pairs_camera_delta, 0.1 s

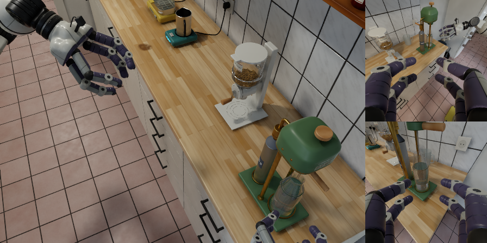R 330 335 933, 38 -33 86, 91 32 -27, 88, tips 29 -57 235, 29 57 235, -29 57 235, -29 -57 235. L -208 -147 1000, 78 58 24, -36 73 -59, 60, tips 30 43 234, 29 -43 235, -29 -43 234, -29 43 234. Camera 1116, -1 -63 -78

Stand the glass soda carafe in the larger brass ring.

done
